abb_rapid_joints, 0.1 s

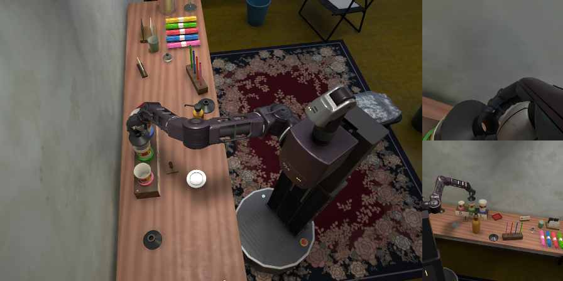R joints 105 12 114 82 103 39 124, 474 -561 1073, 0 0 -100, 62 -78 0, 24, tips 13 18 105, 20 55 105, 6 56 105, -9 36 47, -18 35 43. Torso joints 766. Base. Camera 631 205 2160, -31 -43 -85, -81 59 -1
MoveAbsJ [105.2,11.6,114.2,82.3,102.9,38.9,124.3], vmax, fine, tool0;
g_MoveTo 24.4;
Set_thumb [13.1,18.4,104.6];
Set_index [20.4,55.2,105.3];
Set_middle [5.5,55.6,105.1];
Set_ring [-8.6,36.3,46.8];
Set_little [-18.4,35.1,42.8];
Set_torso [765.7];
Set_base [0.0,0.0,0.0];

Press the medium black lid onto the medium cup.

MoveAbsJ [104.7,12.1,114.9,82.0,104.6,38.6,123.1], vmax, fine, tool0;
g_MoveTo 8.8;
Set_thumb [14.9,32.5,101.5];
Set_index [19.1,45.8,102.6];
Set_middle [5.4,52.5,104.1];
Set_ring [-8.7,36.6,46.7];
Set_little [-18.0,34.7,43.1];
Set_base [0.0,-0.1,0.0];
